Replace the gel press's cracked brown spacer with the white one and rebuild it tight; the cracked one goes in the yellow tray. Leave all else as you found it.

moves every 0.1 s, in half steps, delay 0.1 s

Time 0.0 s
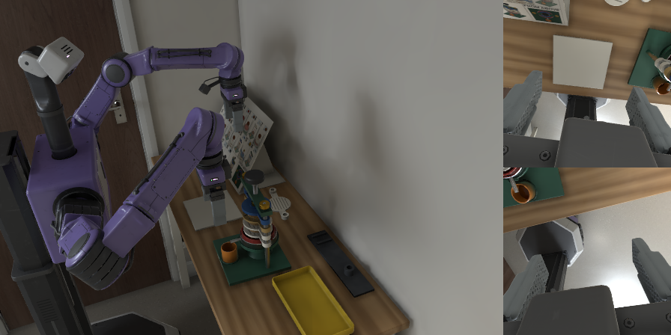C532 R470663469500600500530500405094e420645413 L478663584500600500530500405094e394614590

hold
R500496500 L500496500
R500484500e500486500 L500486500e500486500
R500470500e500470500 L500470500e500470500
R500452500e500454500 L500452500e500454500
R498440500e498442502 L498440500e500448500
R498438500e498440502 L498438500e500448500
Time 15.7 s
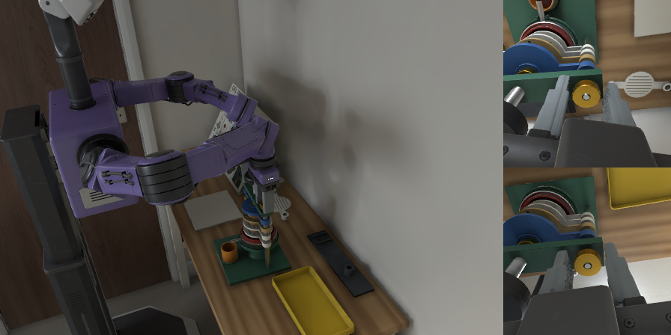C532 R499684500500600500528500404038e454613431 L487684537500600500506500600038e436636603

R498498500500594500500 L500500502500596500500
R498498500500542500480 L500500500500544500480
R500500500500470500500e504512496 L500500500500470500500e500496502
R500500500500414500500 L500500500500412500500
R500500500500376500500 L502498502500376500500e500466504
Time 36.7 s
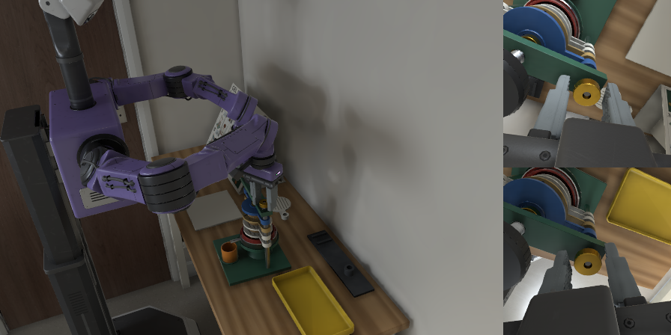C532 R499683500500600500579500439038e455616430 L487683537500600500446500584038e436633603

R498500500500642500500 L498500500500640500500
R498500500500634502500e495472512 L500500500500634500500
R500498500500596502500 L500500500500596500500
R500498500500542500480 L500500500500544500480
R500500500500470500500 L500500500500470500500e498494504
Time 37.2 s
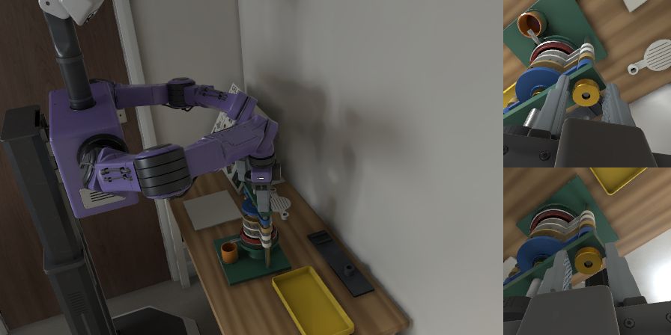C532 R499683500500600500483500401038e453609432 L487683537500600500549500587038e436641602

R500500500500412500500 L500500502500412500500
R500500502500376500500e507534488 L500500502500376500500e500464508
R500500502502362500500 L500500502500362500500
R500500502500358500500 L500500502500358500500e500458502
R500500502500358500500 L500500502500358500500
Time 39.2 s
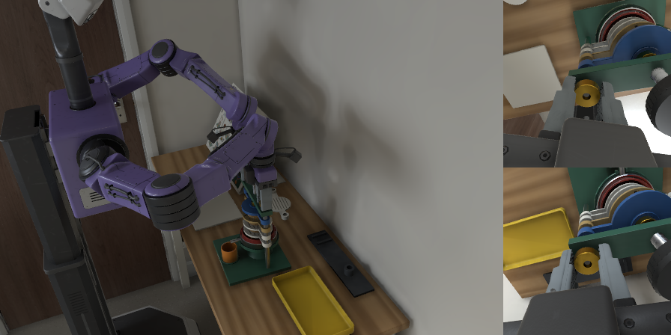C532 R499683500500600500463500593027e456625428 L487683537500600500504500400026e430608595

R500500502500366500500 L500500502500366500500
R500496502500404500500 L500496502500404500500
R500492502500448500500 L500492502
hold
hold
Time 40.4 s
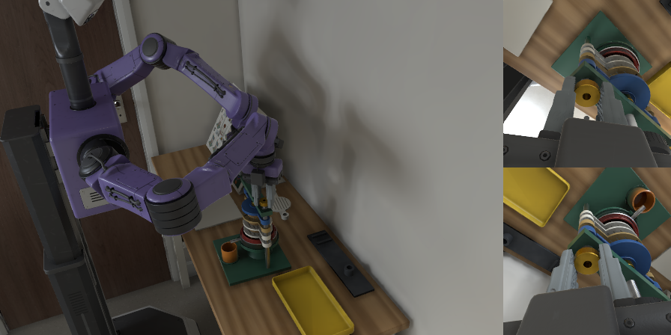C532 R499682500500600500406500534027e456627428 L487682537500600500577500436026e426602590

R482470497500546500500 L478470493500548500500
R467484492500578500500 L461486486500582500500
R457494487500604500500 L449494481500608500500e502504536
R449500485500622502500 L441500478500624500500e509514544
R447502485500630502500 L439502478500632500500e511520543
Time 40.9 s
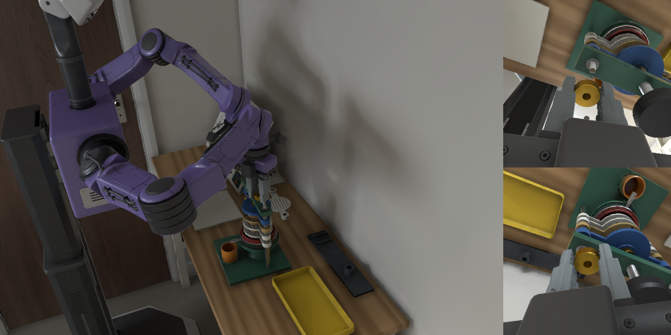C532 R495676499501600500426500567027e453626425 L482677535500600500545500411026e425600594

R445502487500632502500 L439504480500634500500e512524537
R445504485498634502500 L439506480500634502500e514530533
R445504485498634502500 L439512478500634502500e518538529
R447506485498634500500 L443526477500630502500e520546525
R451516487498632500500 L455562483500616500500e525564519
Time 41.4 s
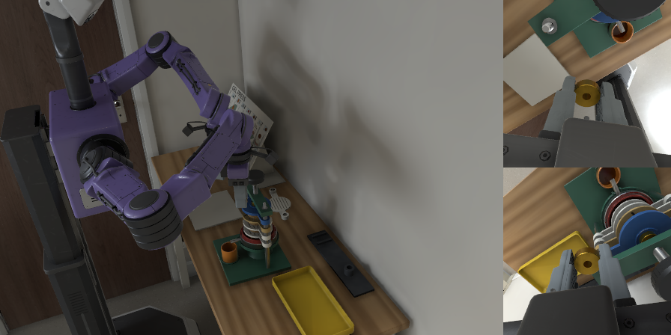C532 R483677495500600500514500599027e447629420 L468678530500600500451500413026e428605602

R453534489500628500500 L469602490500598500500e529580512
R465570490500616502500 L484636495500572500500e530594504
R478608493500598502500 L494652498500550500500e526598498
R488638497500572502500 L498660498e521600489
R494652500500550500500 L500662500498512500500e515592483
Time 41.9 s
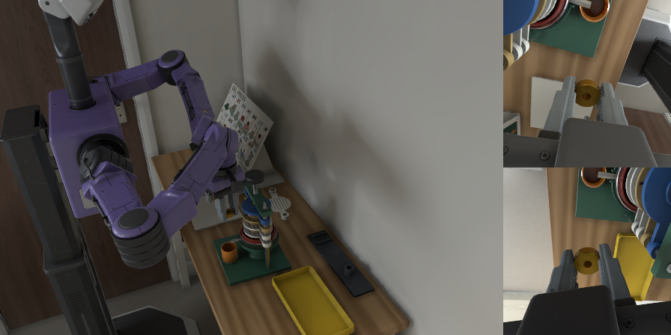C532 R474688493500600500586500551027e441636416 L462699528500600500407500464026e434622604

R498656500 L498656500e511590479
R500656500500512498500 L498646502
R500650500 L498614500
R500640500e554498537 L500582502500498498500e497550488
R500610500 L502552502
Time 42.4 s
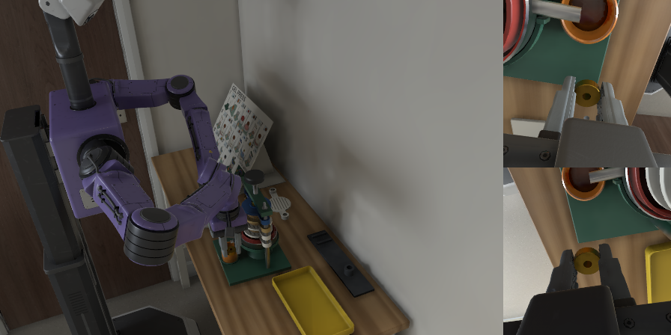C532 R474720493499600499595501530027e447637419 L462731528499600500405499469026e436641600

R498578500 L500534502
R500548502 L500518500
R500532500 L500508500
R500518500
hold
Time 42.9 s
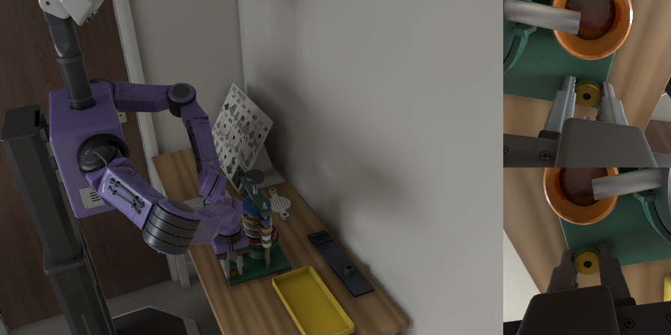C532 R474737493500600500595500531027e455637425 L462738528500600500405500469026e436646598

hold
hold
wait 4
R500502498500500500515 L500500500500500500516
hold
hold
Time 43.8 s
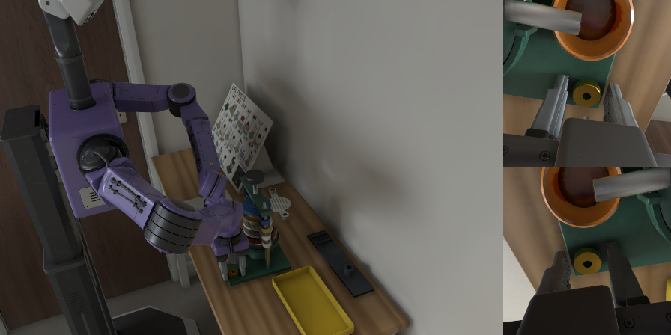C532 R474739493500600500595500531042e455637425 L462739528500600500405500468041e436646598

hold
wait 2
R500482502 L500484500
R500460502 L500462500
R500424502 L500422502e503452516
R498394500 L498388502
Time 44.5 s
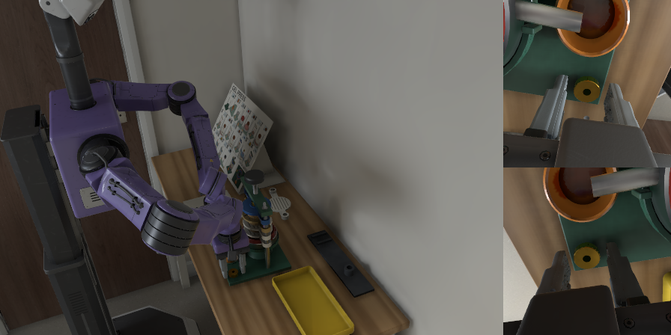C532 R474736493500600500595500531042e454637424 L462736528500600500405500469042e436644598

R498372500 L498360500e497422524
R500362498 L498348500e493418522
R509360489500508500500 L500342500e487414521
R521362479500518500540 L500340502e483412517
R538374460500536500540 L504342502e481416509
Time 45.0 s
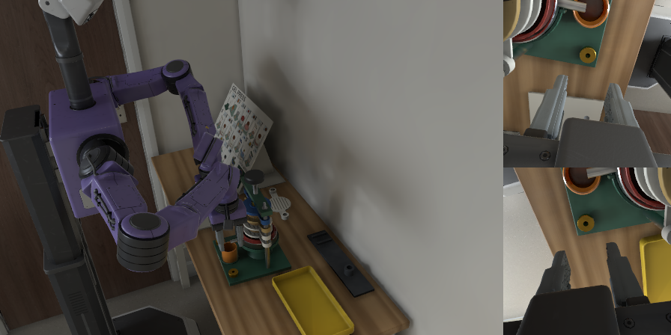C532 R475708492500600500596499528042e442639416 L462705528500600500405500468042e435628604

R553386445498552502540 L512346503e478424507
R564396430498564502519 L541374510e484446497
R572402426498570502500 L575406517500500502509e493474488
R572408426500570500500 L606448524e505506478
R570416430500566500500 L618478527e512526467
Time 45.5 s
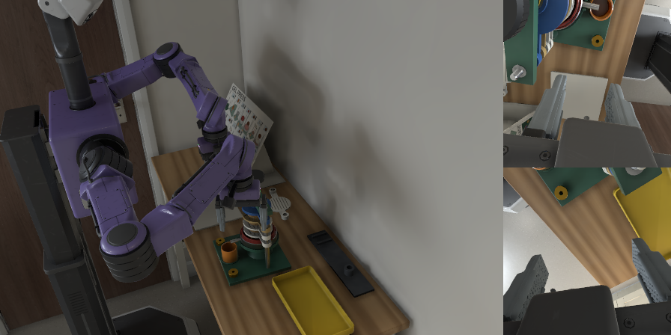C532 R485686481500600500600500494094e436641413 L468679529500600500405500468044e432614605

R555434445498552500500 L602498524e512530467
R538454460498536500500 L575504519e508524473
R519474479498520500500 L541504512e505514484
L518502505
hold
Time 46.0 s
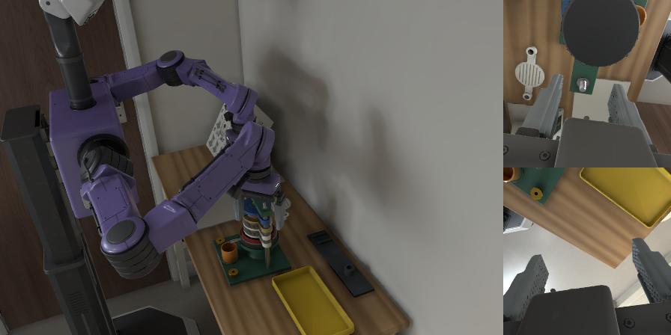C532 R496673470500600500591500459094e437640414 L487677534499600500405499469051e434619599

hold
L500500500
hold
R500500500 L502506496
L505520486500500498500
L507540478
L508556471
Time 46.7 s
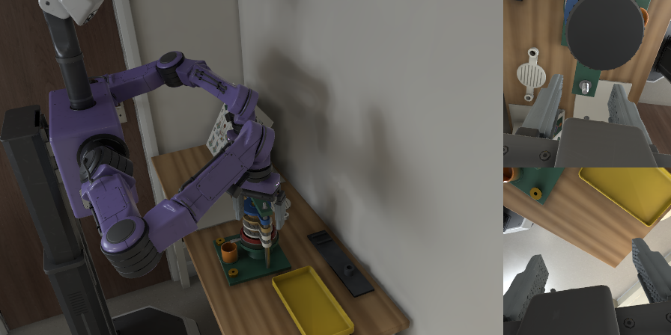C532 R496673469500600500591500458094e437639414 L488678533500600500405500468051e434619597

L507560478
L503552486e507532486
L502538496
L500520500
hold
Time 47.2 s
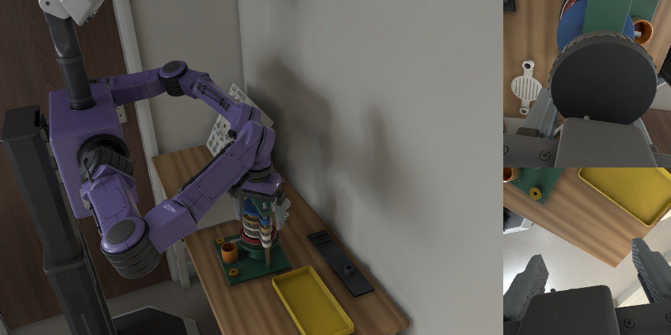C532 R496673469500600500591500458094e437639414 L489689529500600500405500468051e435625593

hold
hold
L500500500500500500471
hold
hold
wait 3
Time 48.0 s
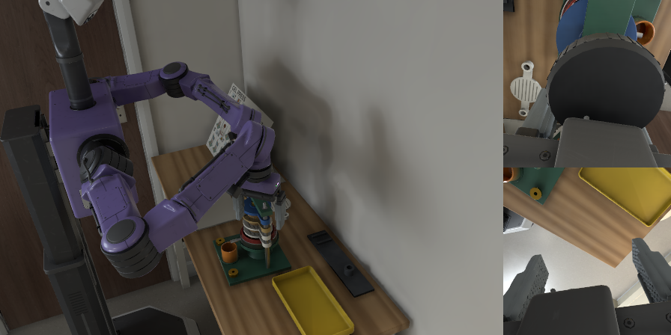C532 R496673469500600500591500458094e437639414 L489690529500600500405500468040e435626593

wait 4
L500494500
L500486500
L500474500
L498462500
L498456500
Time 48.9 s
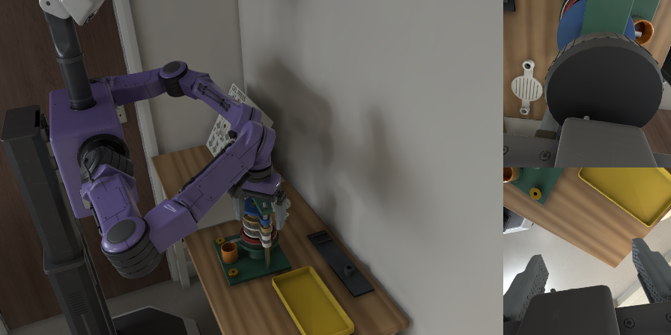C532 R496673469500600500591500458094e437639414 L489688529500600500405500469031e435625593

L498450500
L498448502
L494450506e496480508
L487456515
L478466525
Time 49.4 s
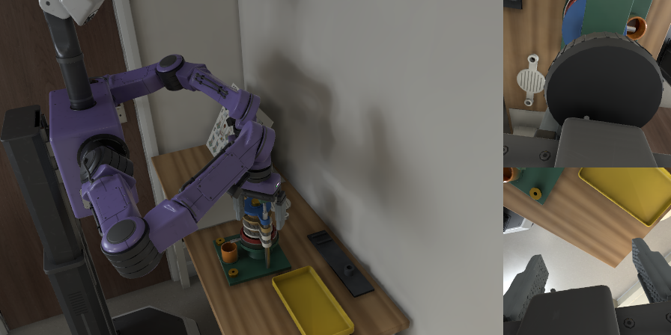C532 R496673469500600500591500458094e437639414 L489678530500600500405500468031e434620593

L466476540
L457484551
L449490557e485478579
L448492559e483484579
L446492559e479486577
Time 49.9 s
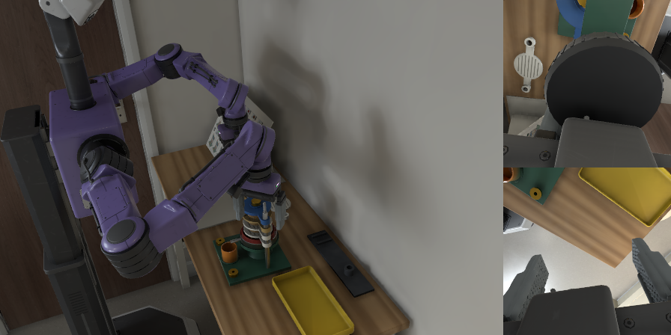C532 R496673469500600500591500458094e437639414 L482674538501600500405501468031e432615605

L448492559e475486576
L446492559e472486572
R498500502 L448492559
R499500514 L446492559
R498502530 L446494561
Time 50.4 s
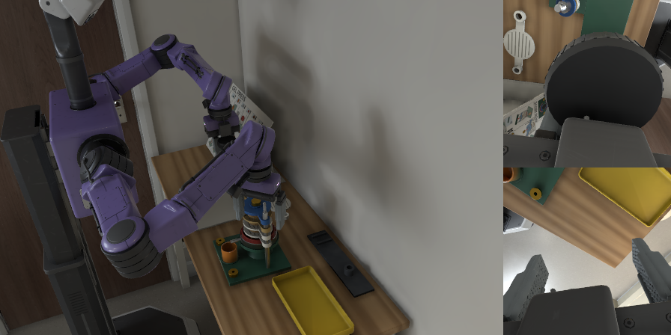C532 R496673470500600500591500458094e437639414 L470672551501600500405501469031e426612621

R496502560 L446494561e460494567
R493504585 L448494561e458498565
R492504605 L448494559e456500563
R493504613 L448492559e454498559
R493504615 L448492559e450500559
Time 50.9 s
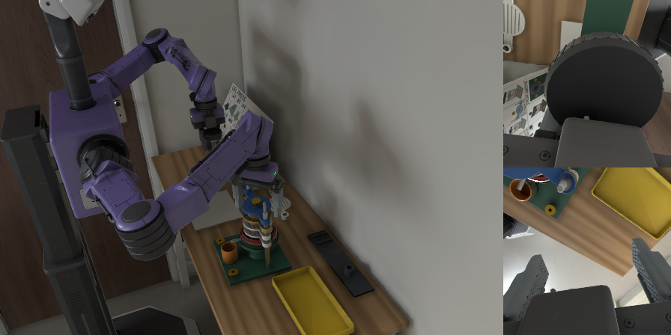C532 R495674485500600499591500458094e444632418 L459672564501600500405501469031e418610635

R493506615 L449492557
R493506615 L453494551
R493508613 L461496544
R492518603 L472496532
R493530587e548484561 L481496521
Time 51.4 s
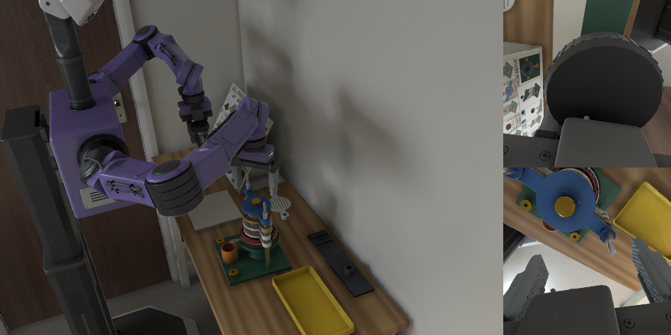C532 R494675509500600499591500458094e458619431 L449671575500600500405500468031e407610647

R496538558e535500542
R500538530
R501528510
hold
hold
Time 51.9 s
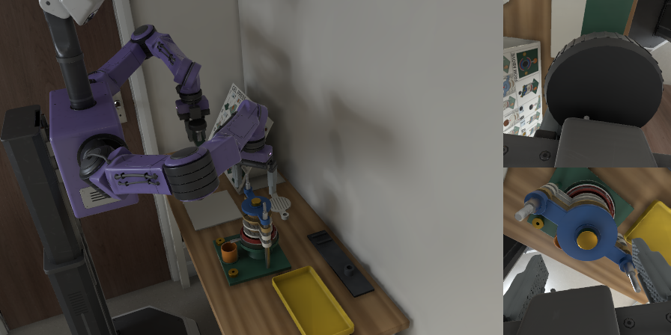C532 R493682518500600500591500458094e465618440 L447670577500600500405500468031e404610649

hold
hold
hold
R500518500
R500538498500502500500
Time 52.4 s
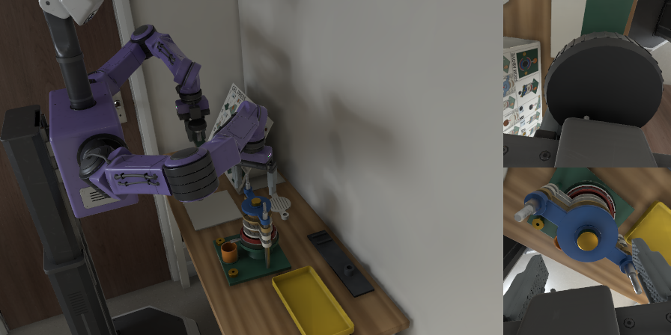C532 R493682519500600500591500458094e465618440 L447670577500600500405500468031e404610649

R498564498
R498576498
R498568500
R500546500
R500524500
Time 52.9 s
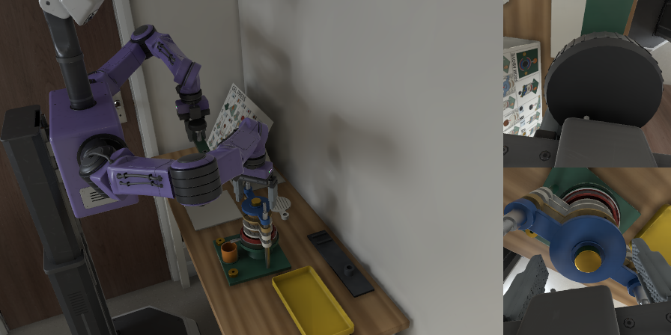C532 R493695518500600500591500458094e466621441 L447670577500600500405500468031e404610649

hold
hold
hold
R498500500500500500484
hold
hold
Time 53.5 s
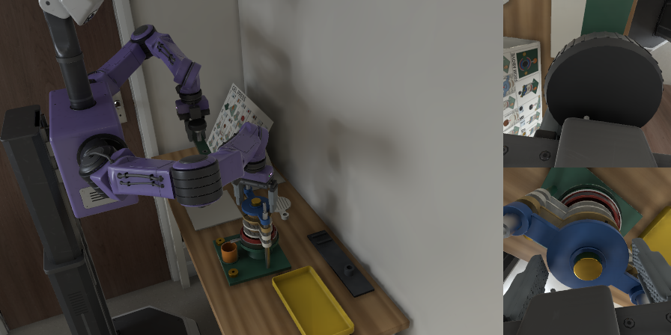C532 R493697518500600500591500458092e467622441 L447670577500600500405500468031e404610649

hold
hold
R500500500500500500492
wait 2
R500484500500500500490e498502494
R500464500
R500426500
R498394498
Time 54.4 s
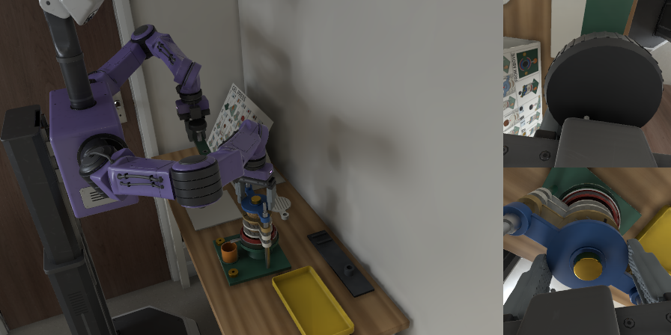C532 R493694518500600500591500458084e467622441 L447670577500600500405500468031e404610649

R498382494500498500500
R495392484500492500500e477472483
R489424457500480500500
R483458425500466500500
R475482387500448500500
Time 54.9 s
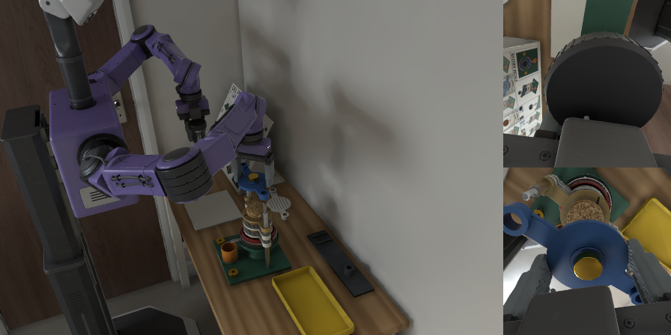C532 R492674514500600500593500464084e462616437 L447671577500600500405500468031e404610649

R468496362500436500500
R463508348500428500500
R463526346498426500500
R466558362498432500500
R471594384498444500500
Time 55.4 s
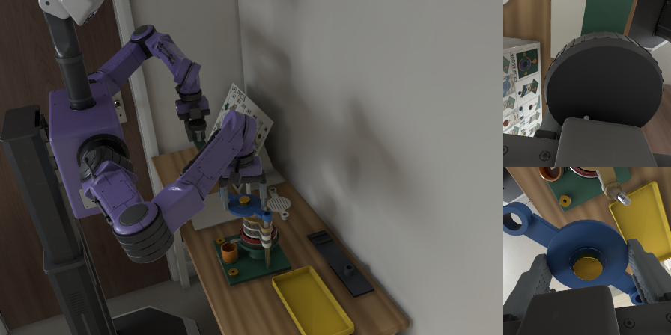C532 R486675485500600501599499510084e443633417 L447670577500600500405500468031e404610649

R479626417498460500500
R485646447498474500500
R490654473498486500500
R493654488
R496654496
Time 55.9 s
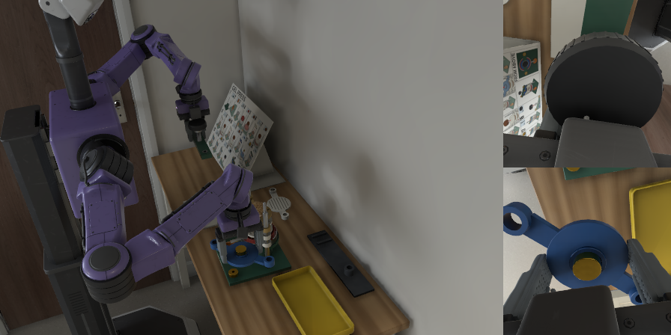C532 R483703471500600500594500533084e424652411 L447670577500600500405500468031e404610649

R498652500
R498644500
R498630500
R498600498
R498570498
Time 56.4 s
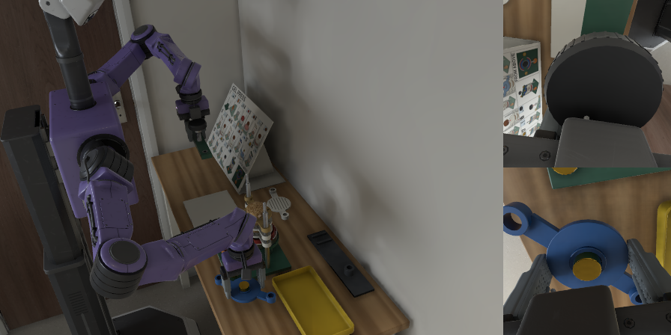C532 R482731470499600500594501534084e429650412 L447670577500600500405500468031e404610649

R498544500
R498530500
hold
hold
hold
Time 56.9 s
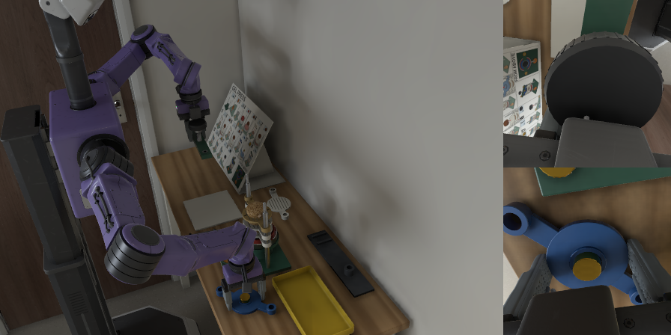C532 R482742470500600500594500534084e437644414 L447670577500600500405500468031e404610649

hold
R500500500500500500510
hold
hold
hold
hold
